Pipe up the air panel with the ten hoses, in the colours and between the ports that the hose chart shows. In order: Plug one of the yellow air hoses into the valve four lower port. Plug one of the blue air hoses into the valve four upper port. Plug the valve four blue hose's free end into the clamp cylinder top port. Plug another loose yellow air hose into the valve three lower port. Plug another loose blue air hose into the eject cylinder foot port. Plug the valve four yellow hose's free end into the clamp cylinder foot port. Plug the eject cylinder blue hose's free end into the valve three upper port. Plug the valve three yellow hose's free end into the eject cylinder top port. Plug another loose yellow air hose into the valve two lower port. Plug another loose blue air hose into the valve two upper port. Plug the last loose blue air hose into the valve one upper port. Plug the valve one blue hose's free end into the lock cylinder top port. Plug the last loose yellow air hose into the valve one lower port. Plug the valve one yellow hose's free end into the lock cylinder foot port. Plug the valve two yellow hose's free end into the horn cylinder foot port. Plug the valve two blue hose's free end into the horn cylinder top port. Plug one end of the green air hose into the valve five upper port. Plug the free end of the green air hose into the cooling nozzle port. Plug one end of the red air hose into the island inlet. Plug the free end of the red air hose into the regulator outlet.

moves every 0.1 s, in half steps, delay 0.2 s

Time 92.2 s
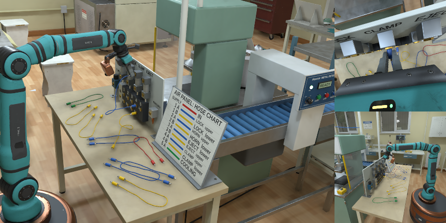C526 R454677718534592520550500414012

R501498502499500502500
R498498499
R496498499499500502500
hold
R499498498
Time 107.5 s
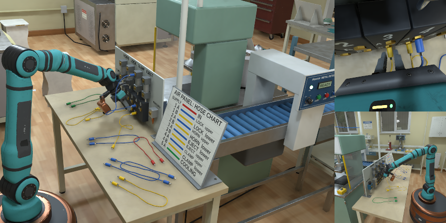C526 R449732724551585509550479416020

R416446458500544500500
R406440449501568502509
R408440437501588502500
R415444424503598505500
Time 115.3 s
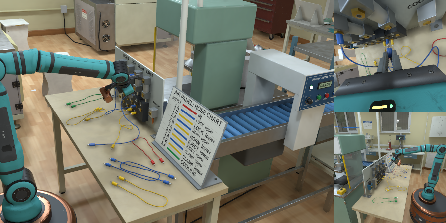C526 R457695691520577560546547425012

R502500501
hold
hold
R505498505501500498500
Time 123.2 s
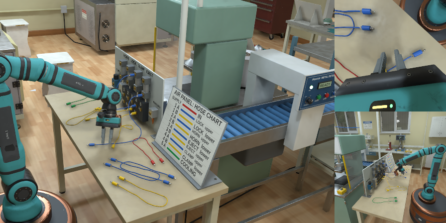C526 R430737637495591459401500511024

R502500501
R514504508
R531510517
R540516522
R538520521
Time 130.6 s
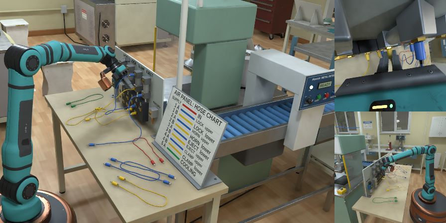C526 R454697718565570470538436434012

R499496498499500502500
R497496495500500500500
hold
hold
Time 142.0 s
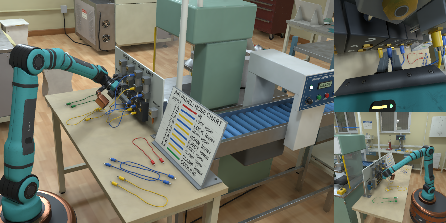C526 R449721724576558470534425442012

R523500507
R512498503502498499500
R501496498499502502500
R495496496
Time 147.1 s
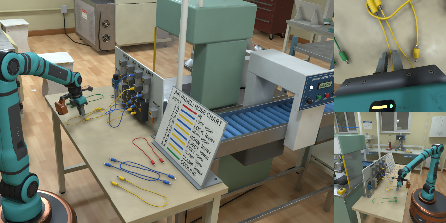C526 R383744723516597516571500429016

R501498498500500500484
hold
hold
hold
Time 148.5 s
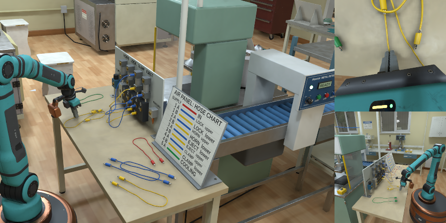C526 R373744717516597517573500431002

R457500556500474500500
R467500551500478500500
R483500532
hold
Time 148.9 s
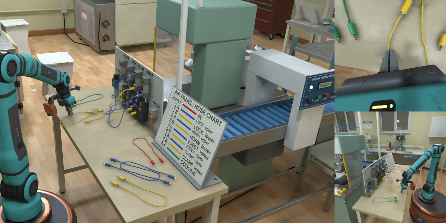C526 R364744726513597518582500443002

hold
hold
hold
hold
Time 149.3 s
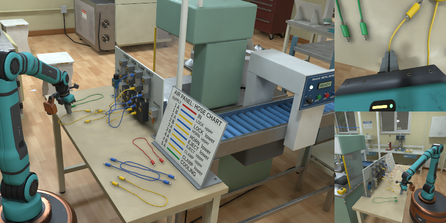C526 R363744729512597519584500446002

hold
hold
hold
R499498498500500500518
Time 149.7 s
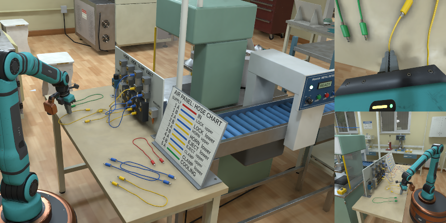C526 R363744729512597519584500446002

hold
hold
hold
R499488496
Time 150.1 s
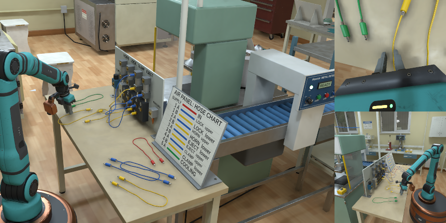C526 R363744729512597519584500446020

R498466491502506501500
R499442487502522501500
R507430481502548499500
R518434480503576497511
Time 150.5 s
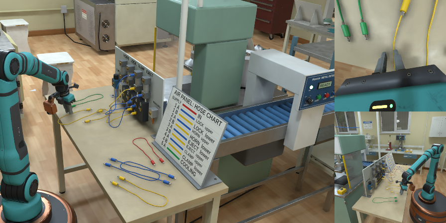C526 R362742728513597519583500444020

R529446479504596495500
R535454481504608495500
R539464480502612494500
R538472482502612494500
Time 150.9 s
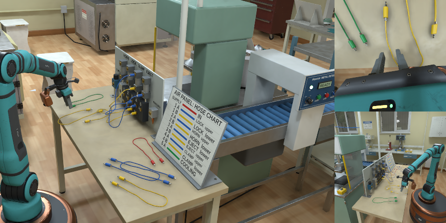C526 R366731725522597513550500414031

R540480482500612494500
R538484482498612493500
R540486482498614493500
R540490482496614493500
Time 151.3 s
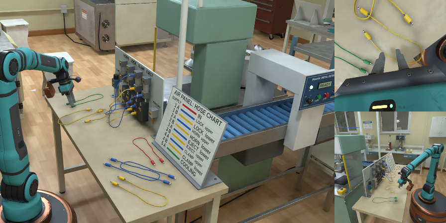C526 R372727722528596496485500401031

R540490482495614495500
R541492480495612495500
R539492480495612496500
R538494482493612496500
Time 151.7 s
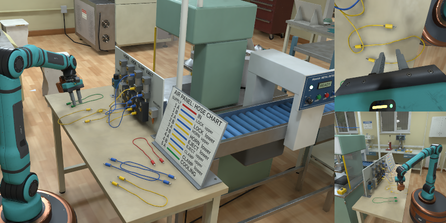C526 R379725719521595476425500434031

R541496480492612498500
R541498480492612500500
R542500476494612500500
R542504476493608502500
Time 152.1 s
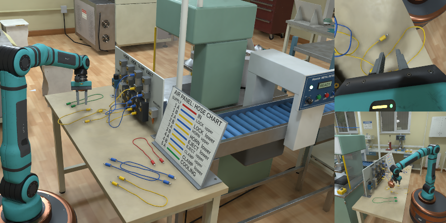C526 R386724716501593464400500496031

R542514475495598503500
R539524472495580503500
R533536472498554501500
R524534475498530499500
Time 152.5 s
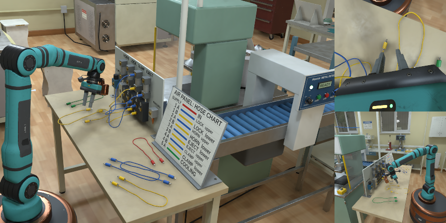C526 R394726713477592468417499556031

R513524485
R504510493500504500500
hold
R499498498
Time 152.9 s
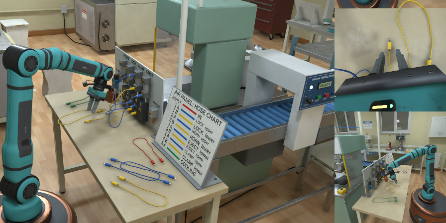C526 R398732709471591472429500571031

hold
R499502498
R495512495
R491524489501502498500
R486536484501504498500
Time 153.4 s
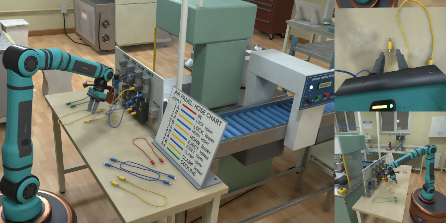C526 R398733709471591472430499571031

R484542483
R484542483
R485538485500502500500
R489528489
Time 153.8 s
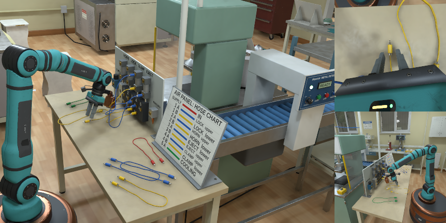C526 R395740706471592472431500572031

R492518492
R497508495
hold
hold
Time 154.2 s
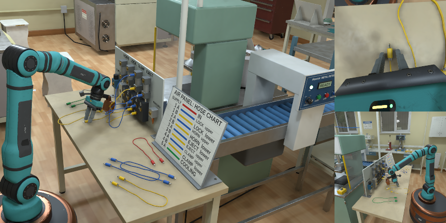C526 R393744705471591472431500573031

hold
R498498499498500499469
hold
hold
hold
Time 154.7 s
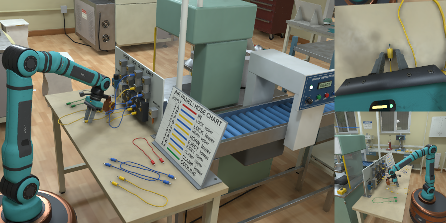C526 R393744705471591472431500573015

hold
hold
R509474507
R515450513
R522432519
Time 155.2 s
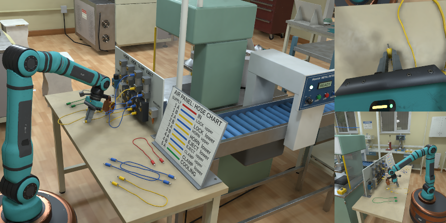C526 R394743705471591472431501573012

R522428519500496500500
R523414513500484500500
R523394507502468501500
R524372496502452501500
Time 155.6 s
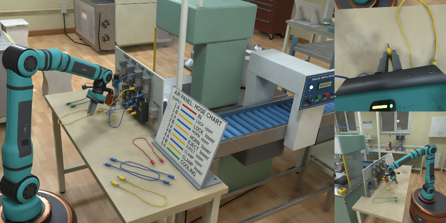C526 R398731708472591471429501571012

R526356489501440502500
R529350485499432502500
R532348482499428502500
R535350481499424502500
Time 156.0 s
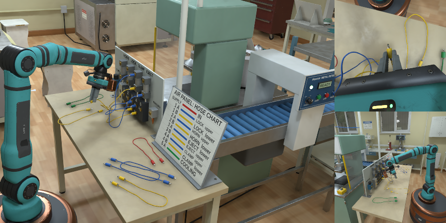C526 R402708708482592465410499544012

R537350479499422502500
R541354478499418502500
R548362476500414500500
R560382473499406502500
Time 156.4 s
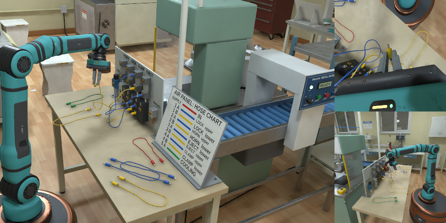C526 R409682705498592460400498499012

R569404468499398502500
R578432466498392501500
R581458465498390499500
R585478464498388499500
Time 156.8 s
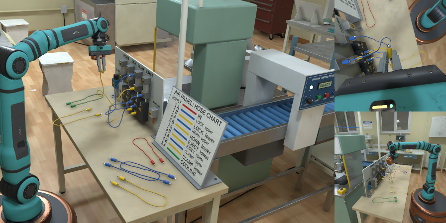C526 R420665700519592466417496444012

R587492464498388499500
R589502465498388499500
R588512467498390499500
R589526471498392499500
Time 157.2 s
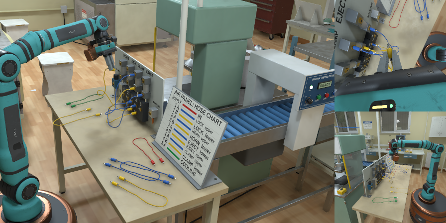C526 R435662694536592484471495405012

R588542475498398499500
R579560485498416499500
R568570494501436498500
R554560507501458498500
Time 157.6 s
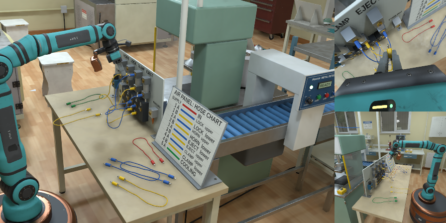C526 R450668689539592507531494405012

R544538512501474498500
R526516511500488500500
hold
hold
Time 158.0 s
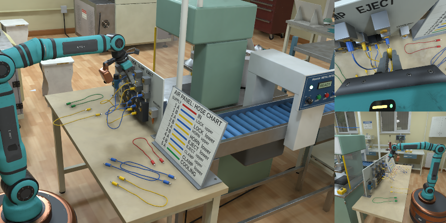C526 R459677691538592514550493413012

hold
hold
hold
hold
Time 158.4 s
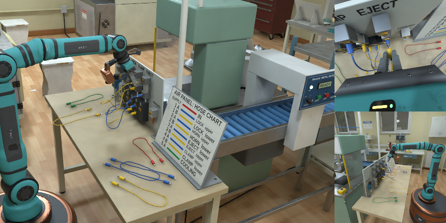C526 R459677691537592515550494414012

R498498499
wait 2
R496498499
R498498501
R504496507
R513496514501498498500
R518496516
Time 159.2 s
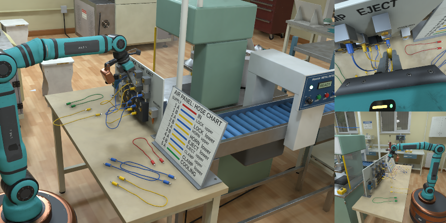C526 R459677692537592515550494414012

R519496514
R518496511
R516498509
R516500509501500498500
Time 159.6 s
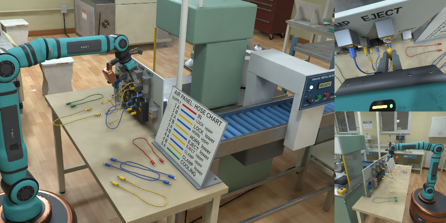C526 R462677694538591515550493414012

R516500509503500497500
R519502514504500495500
R523502515504498495500
R525504515504498493500
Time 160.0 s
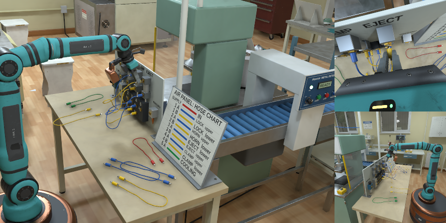C526 R464677696538591515550493414012

R530506519
R528506518507498491500
R518504511504500495500
R507500506502500499500
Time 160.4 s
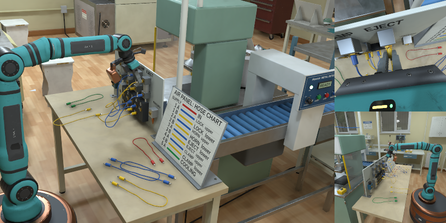C526 R466677697539591515550493414012

R498498501499500502500
R494496498499498502500
R492496498
hold
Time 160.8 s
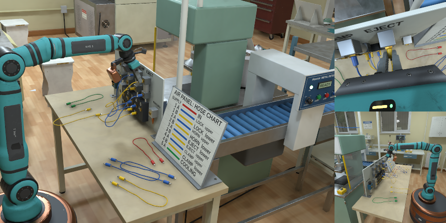C526 R466677697538591514550493414012

hold
R497496497500500500500
hold
hold
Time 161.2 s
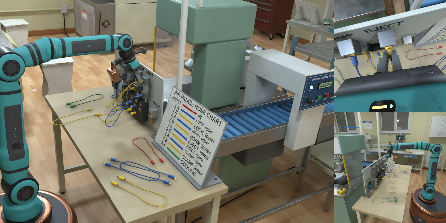C526 R466677697538591515550493414012

hold
R494496498500500500510
R494496498500500500508
hold
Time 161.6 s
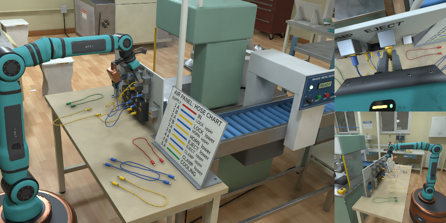C526 R466677697538591515550493414012

hold
R497498497
R478488490499500502500
R454480479
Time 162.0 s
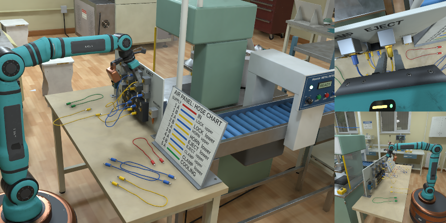C526 R466677696538591515550493414020

R422488480502500501500
R399508488502500499506
R384538505505498497500
R374558519
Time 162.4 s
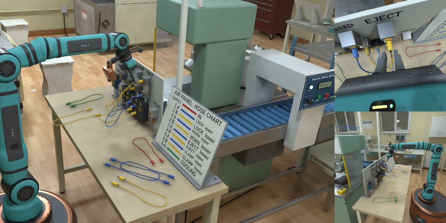C526 R457675694538591515550494414022

R371574530504496499500
R373580537506498500500
R382588544506498500500
R390594550506498500500
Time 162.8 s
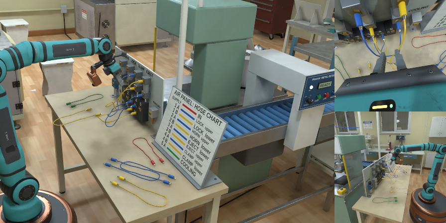C526 R436685697539590518551495414026

R398600559506496500500
R404602562506496500500
R407604563506496500500
R411606564506498500500
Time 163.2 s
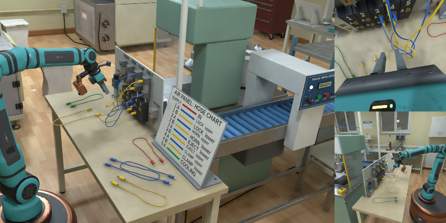C526 R417702707540589521552497415026

R421602561506498500500
R433594554
R451580540504498501500
R468564526
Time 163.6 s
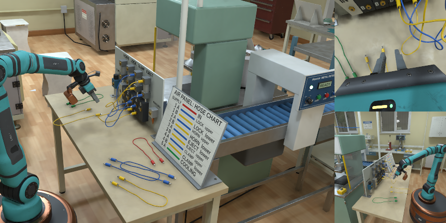C526 R403720718541588525553499415026

R484540514502498501500
hold
hold
hold
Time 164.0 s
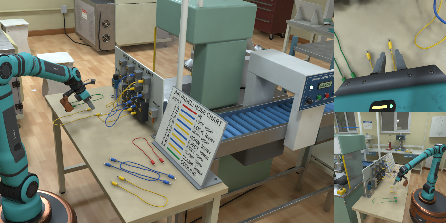C526 R397731722541588526553500415026

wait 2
R502498499
hold
R502498499
hold
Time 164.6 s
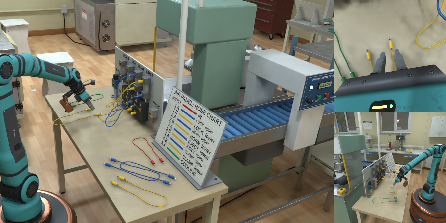C526 R397731723540588526554500416026

hold
R506508502
R512520503500502500500
R521534508
R524542509501504498500
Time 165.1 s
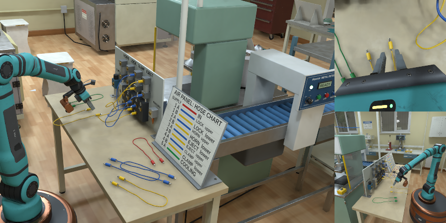C526 R398732723540588526554501416026

R524544509
R520542510
R517532507
R511522505
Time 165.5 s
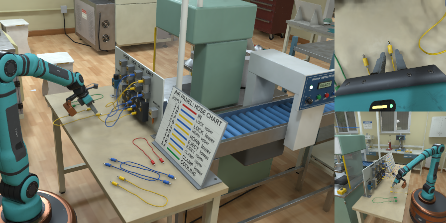C526 R402740725541587525552500415026

R506512502
hold
hold
hold
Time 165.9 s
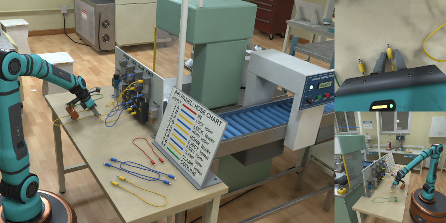C526 R404744726541587525552500415026

R501496498500502500474
hold
hold
hold
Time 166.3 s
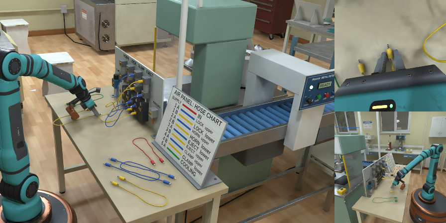C526 R404744726542587525551500414013

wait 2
R510470501
R526442505501500502500
R551410510503500503500
R573398514505500504500
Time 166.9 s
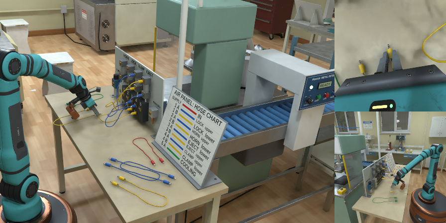C526 R406740726541587525552500414012

R589412517506502502500
R593440518506502502500
R595486518506502502500
R593522518
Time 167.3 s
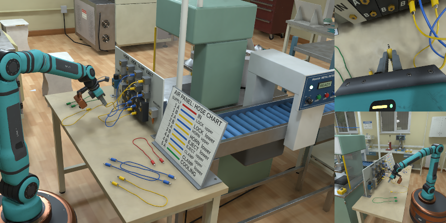C526 R419725729539588528551504414012

R581542516504502501500
R562540515
R535524510504500499500
R513508504502500499500
